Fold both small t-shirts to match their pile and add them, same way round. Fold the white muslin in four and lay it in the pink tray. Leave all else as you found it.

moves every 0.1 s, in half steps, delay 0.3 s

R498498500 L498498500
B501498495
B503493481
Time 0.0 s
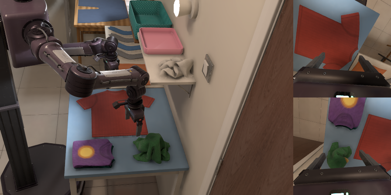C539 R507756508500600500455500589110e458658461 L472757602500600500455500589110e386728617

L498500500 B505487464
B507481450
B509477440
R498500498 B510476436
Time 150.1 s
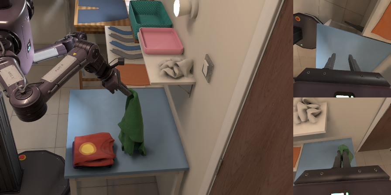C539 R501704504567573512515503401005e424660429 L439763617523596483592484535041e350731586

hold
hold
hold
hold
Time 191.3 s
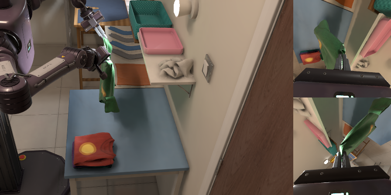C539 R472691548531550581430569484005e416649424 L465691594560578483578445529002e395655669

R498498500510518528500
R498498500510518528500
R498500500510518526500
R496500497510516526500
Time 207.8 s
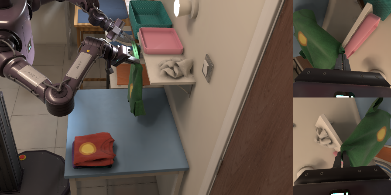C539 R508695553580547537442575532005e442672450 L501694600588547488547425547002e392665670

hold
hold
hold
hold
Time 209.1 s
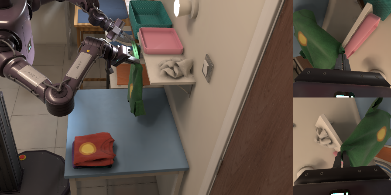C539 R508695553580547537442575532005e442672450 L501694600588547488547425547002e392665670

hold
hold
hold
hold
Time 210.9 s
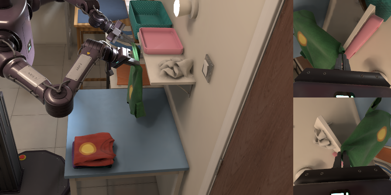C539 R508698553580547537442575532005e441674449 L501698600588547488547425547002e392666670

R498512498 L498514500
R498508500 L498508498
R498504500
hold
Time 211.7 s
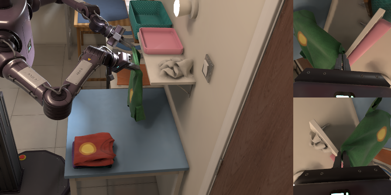C539 R508703553580547537442575532005e440675448 L501703600588547488547425547002e391668670

hold
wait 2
R425516488499498506500 L425514488499504504500e464488512
R354538477498494510500 L354536479498506510500
R330564473498492514500e460516457 L329562477498508514500
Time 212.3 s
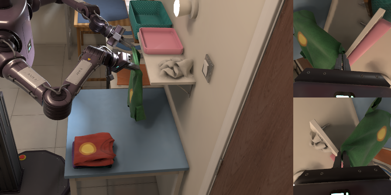C539 R508703553580547537442575532005e440675448 L501703600588547488547425547002e391668670

R338588476497490518500e456514457 L338590474497510518500
R359600482497490518500e452510456 L360602478497510518500
R399594486497492516500 L399592484498508514500
R433580489498496512500 L433576491498504510500
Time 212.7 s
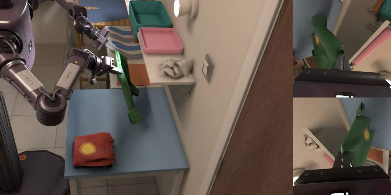C539 R480714549574554540434570528005e431678439 L472714596583554483555430545002e372666675

R443574491499496508500 L444572493498504510500
R443570489499496506500 L443570491499504508500
R443566489501496506500 L440568493499504506500
R443568489499496506500e494542513 L441568491499504506500
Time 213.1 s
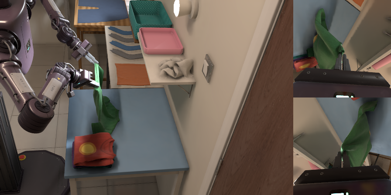C539 R459733546566562543426563523005e426679435 L452733593576561478564437544002e363668676

R429604487498494510500e487560518 L429604489498506512500
R405660485497492518500e485570528 L407660485497510520500
R407672487497490520500e472572524 L405672485497510520500
R427646490497492516500e469560519 L425648490499508516500
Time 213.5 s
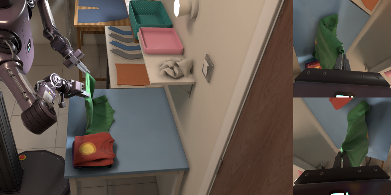C539 R446749544561566545422559520005e426688439 L439749591571565475569441542002e363674674

R449612492498494512500e481540517 L449612492500508512500
R466580495500494510500e492524515 L466580495498506510500
R479558495499496508500e498514510 L476556496498504510500
R485538496499498506500 L486538498
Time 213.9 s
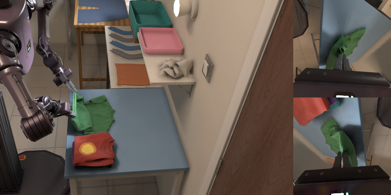C539 R429783542549574547414549514005e421701444 L422783589561574470579451538002e368688670

R490522498499498504500 L492524499499502504500
R496510499 L496512499
L498502500
hold
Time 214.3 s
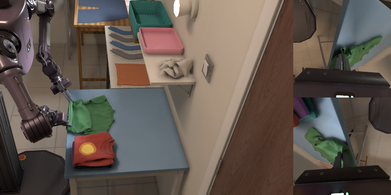C539 R424795541544576548411544511005e420704446 L417795588556576467582455536002e370692667

R500500498
hold
hold
hold
hold
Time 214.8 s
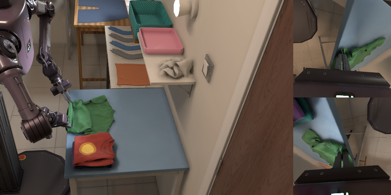C539 R425796541544576548411544511005e420704446 L417796588555577467582456536002e370693667

L500500500
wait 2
L498498500
R500490500500498502500 L500490500502500502500
R500478500497498504500 L500478500501502504500
R502466498495498505500 L500464498501504506500
R500456498495496507500 L500456498503506509500
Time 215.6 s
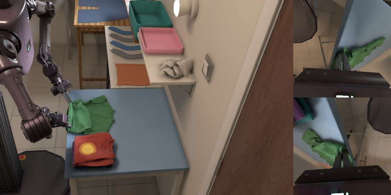C539 R424796541543576548411544511005e420703445 L417796588555577467583456536002e370692668

R500452498496494510500 L498452500502506511500
R498452500496494512500e510460477 L498450500502506512500
R492448499496494512500e509458479 L492448499500506514500
R486446498496492514500 L486446496498506514500
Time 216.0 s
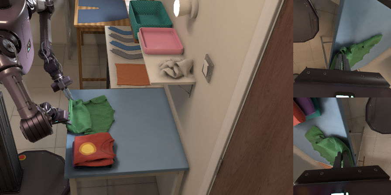C539 R425788541538580546409540507005e421697441 L418788588550580467586460532002e368684671

R478454497497492516500 L479454495497508516500
R471466493497492516500 L472464496497508516500
R465486492497492516500 L466484495497508516500
R460506494497494516500 L460506494498508514500
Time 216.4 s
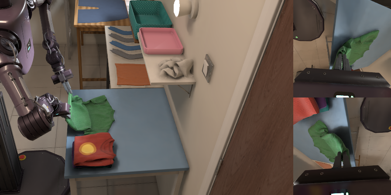C539 R423777541528584546405531501005e422688436 L416777588540585464591469529002e365675674

R457520493498494514500 L457522493498506514500
R455530493498492512500 L455532493498506514500
R459534493498494512500 L459534493498506512500
R462536494498494512500 L464534494498506512500e519516495
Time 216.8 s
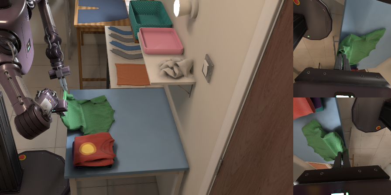C539 R416775540516588546402520496005e422687435 L409775587528588461595480524002e364674674

R466538495498494510500 L466538495500506510500e523518496
R470540495498496510500e508514515 L473538494499506508500
R477542494499496508500e508514515 L474540496499504508500
R480540497499496508500e506516515 L478542499499504508500
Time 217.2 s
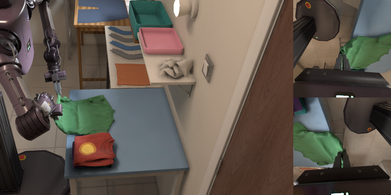C539 R407783538506589545401511491005e422691437 L400783586518589459597489520002e367677674

R482534497499496506500e502516512 L482534497499504508500
R488524498499498504500e503510509 L488524498
R494512497 L494512499
hold
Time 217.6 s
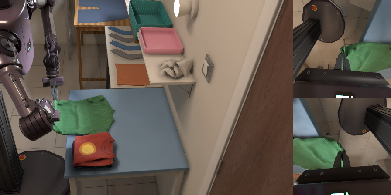C539 R403792538499590544401505488005e423695440 L395792585511590457599496516002e371682672

hold
hold
R498500498500500500505
R498500498500500500515
hold
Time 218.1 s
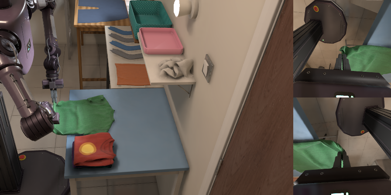C539 R402794538497590544401503487005e423695441 L394794585510590457599497516002e371683671

R498498500500500500521
R498498500
R498496498500498500500
R499484492
R503468484498500498500
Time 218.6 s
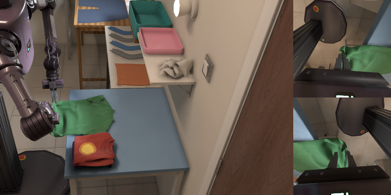C539 R402794537497590544401503487030e423695441 L395794585510590457599497516002e371683671

R506452475497502495500
R509444469497502495497
R515458472495502495500
R520478479493502495500
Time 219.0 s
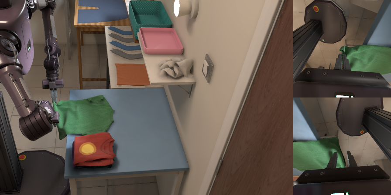C539 R402789535498590543401504487030e421691437 L395794585510590457599497516002e371683671

R534490491493502493494
R548494502491502493492
R565496510491502493500e538498528
R574496518491502493496e545498535
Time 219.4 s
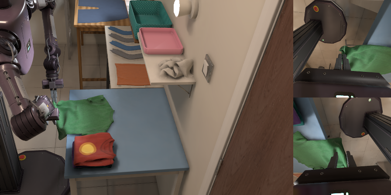C539 R406782530502592539401507488023e420686433 L394794585510590457599497516002e371683671

R581498523491502493500e546502544
R585498526491502494496e545502548
R583498525491502494500e543502549
R579498525491502493500e539502549
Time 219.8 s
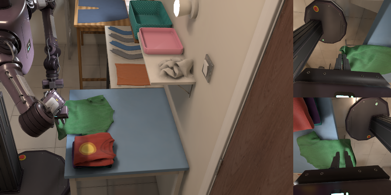C539 R421781533508594533401512489015e429685440 L395794585510590457599497516002e371683671

R573500524493502493500e533502546
R571504523493502493497
R573510526493500495500
R575516526495500495500
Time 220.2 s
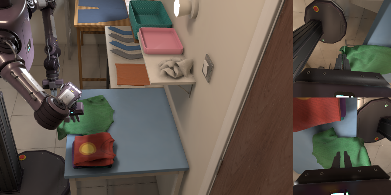C539 R440781539513595527402516490011e437686450 L395794585510590457599497516002e371683671

R575522526495500495500
R569526525495502495494
R559530524495502493500e516508551
R550534518495500493500
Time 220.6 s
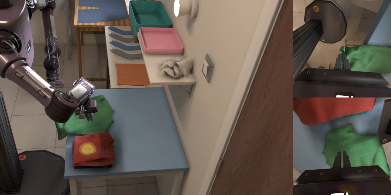C539 R456784544517596522402519489006e442688461 L395794585510590457599497516002e371683671

R535540510497500495500
R518544503497500495500
R508540501
R504532499
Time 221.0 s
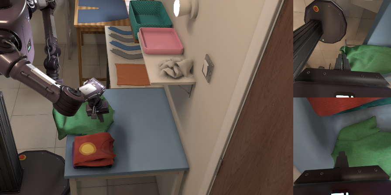C539 R469791549520596518403523489000e445690471 L395794585510590457599497516002e371683671

R498520498
hold
hold
hold
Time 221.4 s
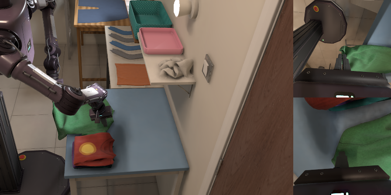C539 R471799550522596517404524489000e444693474 L394794585510590457599497516002e371683671

L500500498500500500510
L498500498500500500508
hold
hold
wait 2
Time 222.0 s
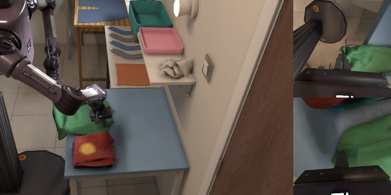C539 R471799550522596517404524489000e444694474 L394794585510590457599497516002e371683671

L500498498500500500510
hold
hold
hold
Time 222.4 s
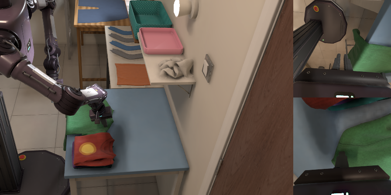C539 R471799550522596517404524489000e444694474 L394794585510590457599497516010e371683671

L498500500502500500511
hold
L498498498500500500500
L498488502
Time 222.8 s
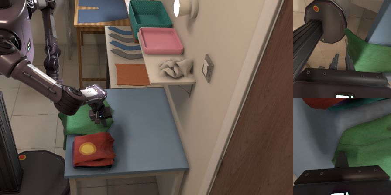C539 R471799550522596517404524489000e444694474 L394794585510590457599497516027e372683671

L496474512
L495458519502498498500
L498444526505498497497
L506450525507498495500
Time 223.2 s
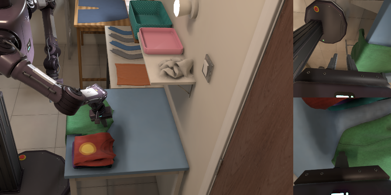C539 R471799550522596517404524489000e444694474 L394793586510590457599497516030e370681672

L515470519511500498500
L529486507510500500495
L544492501512498500493
L559496497514498500500
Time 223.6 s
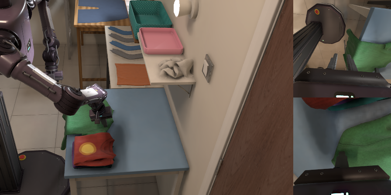C539 R471799550522596517404524489000e444694474 L395782591513591461598494517027e363673675

L570496495514500500495
L576496494514500500500
L580498492514500500496
L580498492514500500500e584520471
